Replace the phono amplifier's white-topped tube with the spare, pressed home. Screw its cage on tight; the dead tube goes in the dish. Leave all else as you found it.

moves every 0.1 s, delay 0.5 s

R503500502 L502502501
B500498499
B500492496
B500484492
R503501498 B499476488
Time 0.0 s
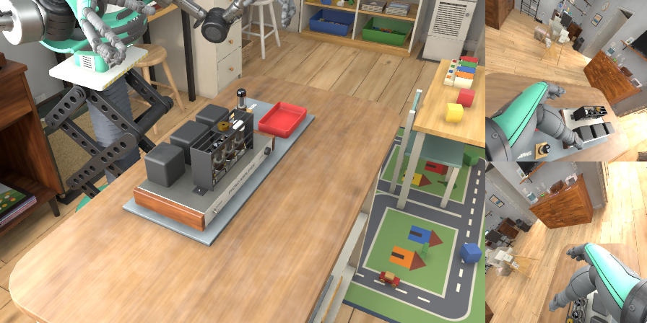C537 R450573443587545482467528410096t515488623i521606624m504606625r487607622l472604602e343579470 L513598549450543425414484547096t515512623i521394624m504394625r487393622l472396602e477641635

B499468484
L500501498 B498461481
B498455478
B498451476
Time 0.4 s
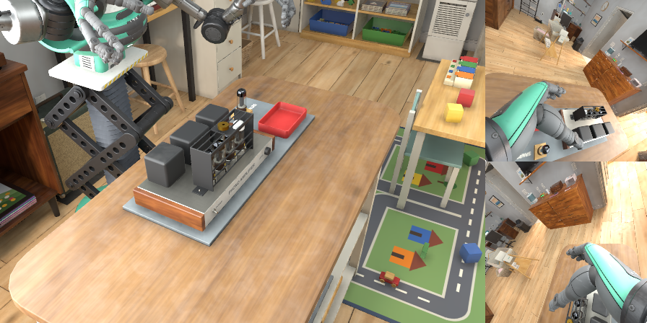C537 R447573441587545481466528410096t515488623i521606624m504606625r487607622l472604602e340579468 L512598546450543425414484548096t515512623i521394624m504394625r487393622l472396602e477641631

B499448474
R491501492 B498443472
B497441471
B497440471
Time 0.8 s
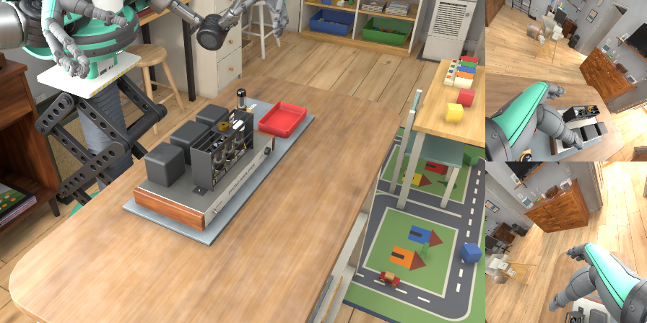C537 R436573424586545476461528412096t515488623i521606624m504606625r487607622l472604602e327579458 L505599526446543428417483553096t515512623i521394624m504394625r487393622l472396602e473641613

R502499503 B497442471
R502499504 B498444472
B498448474
B498452477
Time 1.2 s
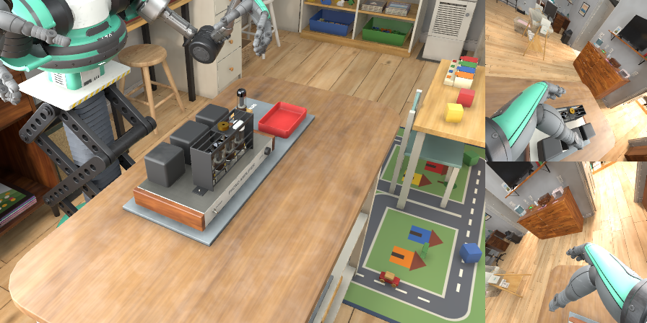C537 R412574399584545470455528415096t515488623i521606624m504606625r487607622l472604602e307578444 L490598496441544432421484559096t515512623i521394624m504394625r487393622l472396602e466641585

B498458479
B499464482
B499472485
B499479490
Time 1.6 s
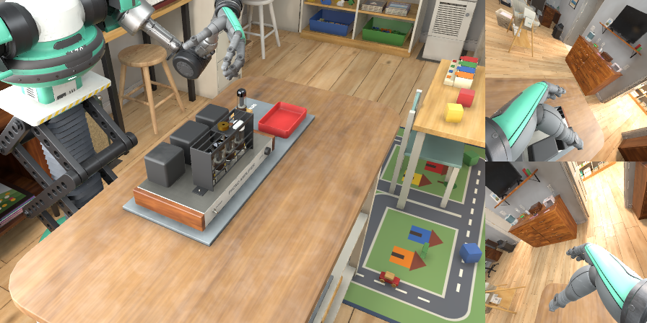C537 R387574375581545463447528420096t515488623i521606624m504606625r487607622l472604602e287578431 L472598464435543438426484566096t515512623i521394624m504394625r487393622l472396602e457641558

B500487494
hold
hold
hold
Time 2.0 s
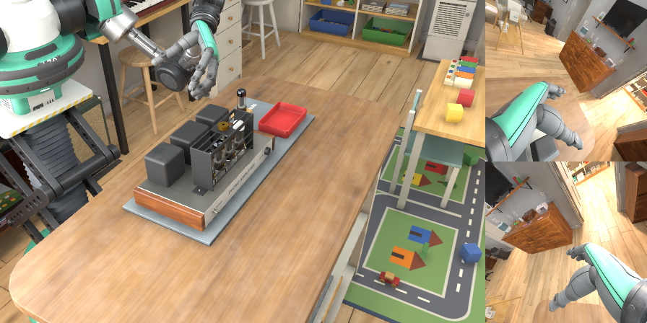C537 R372574364579545459444528422096t515488623i521606624m504606625r487607622l472604602e273578422 L462598449432544441429484569096t515512623i521394624m504394625r487393622l472396602e450641541

hold
hold
hold
hold
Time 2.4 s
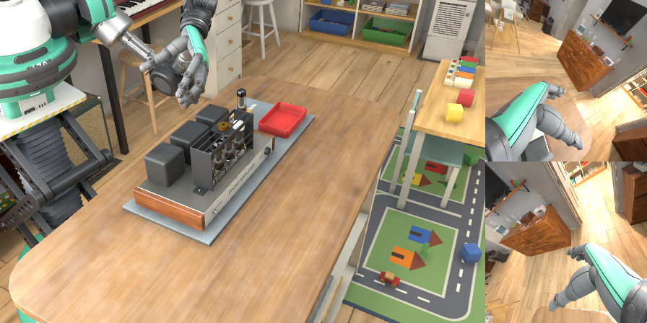C537 R369574361579545458443528423096t515488623i521606624m504606625r487607622l472604602e270578420 L459598445432544441430484569096t515512623i521394624m504394625r487393622l472396602e448641537

hold
hold
hold
hold
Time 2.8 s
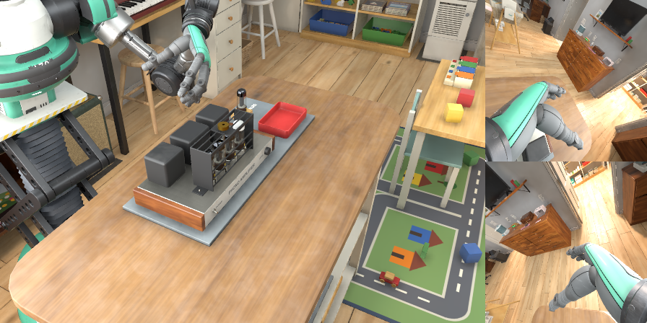C537 R369574361579545458443528423096t515488623i521606624m504606625r487607622l472604602e270578420 L459598446432543441430484569096t515512623i521394624m504394625r487393622l472396602e448641537

hold
Ri501500500r500487501l500497502
Ri502500500m501500500r500460494l502476507
Rm502500500r502439468l506444494
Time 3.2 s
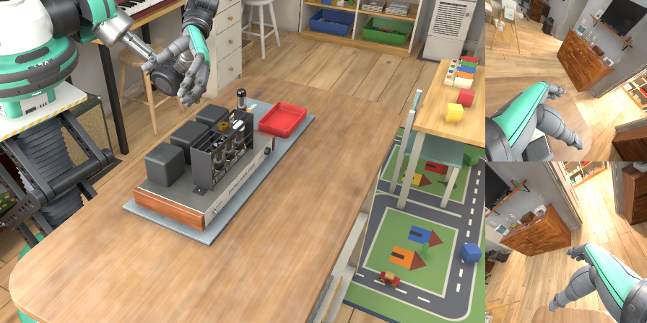C537 R369574361579545458443528423096t515488623i521606624m504606625r487607622l472604602e270578420 L459598446432543441430484569096t515512623i521394624m504394625r487393622l472396602e448641537

Ri502500500m502500500r503448451l507438465
Rr502474452l504460454
Rr501495473l502489463
Rr500500490l501501487
Rl500502496
Rr500500499l500501498
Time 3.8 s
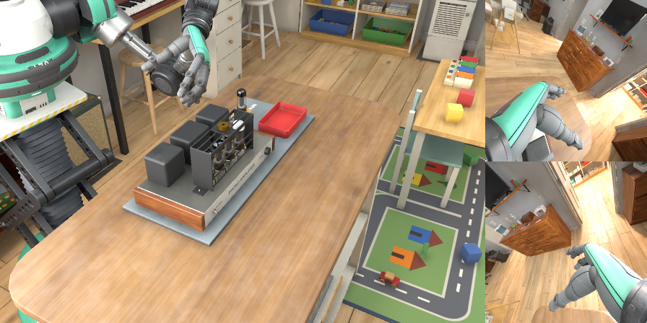C537 R369574361579545458443528423096t515488623i523605624m505606625r488553605l475563606e270578420 L459598446432543441430484569096t515512623i521394624m504394625r487393622l472396602e448641537

Rl500500498 Li501500500r500513502l500503502
Li502500500m501500500r501546492l502524507
Lm502500500r502561468l506556494
Li502500500r502551450l507562465
